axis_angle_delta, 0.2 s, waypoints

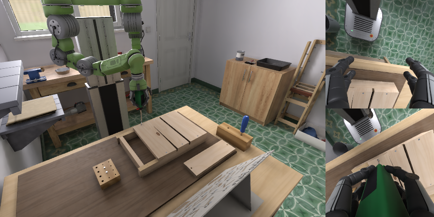R 405 45 232, 2 1 -100, 43 90 2, 18, tips 20 -16 144, 18 18 146, -18 16 145, -18 -17 145. L 222 152 158, -3 16 -99, -22 96 16, 119, tips 19 68 147, 18 -67 147, -18 -67 146, -18 68 146. Base. Camera 1173 -319 700, -71 48 -52, 57 82 -1

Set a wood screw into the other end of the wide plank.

right position: 0.0 0.2 -0.6; gripper: 0.4; thumb: -0.2 3.5 -2.4; index: 0.0 -5.3 -4.2; middle: 0.0 -5.1 -4.2; ring: 0.0 5.1 -4.2
left position: 0.0 0.0 0.0; rotation: 0.16 -0.99 0.02 0.1; gripper: 11.9; index: 0.0 0.0 0.0; middle: 0.0 0.0 0.0; ring: 0.0 0.0 0.0
base: 0.0 0.0 0.0
